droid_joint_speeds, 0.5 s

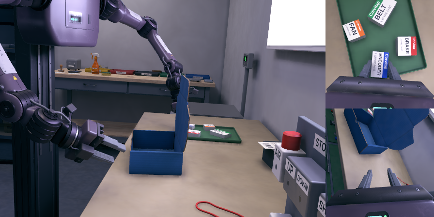R joints 64 66 -123 79 22 36 11, 503 -288 109, 47 76 -45, 67 2 74, 44. L joints 35 76 -79 95 -28 -20 101, 423 420 31, 34 3 -94, 8 -100 0, 44. Torso joints 897. Base. Camera 975 -979 408, -43 88 -20, 89 45 6

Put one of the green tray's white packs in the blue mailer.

[0.00, 0.00, 0.00, 0.00, 0.00, 0.00, 0.00, 0.60, -0.13, 0.22, 0.00, 0.76, 0.27, -0.62, 0.25, 0.69, 0.000, 0.000, 0.000, 0.000]
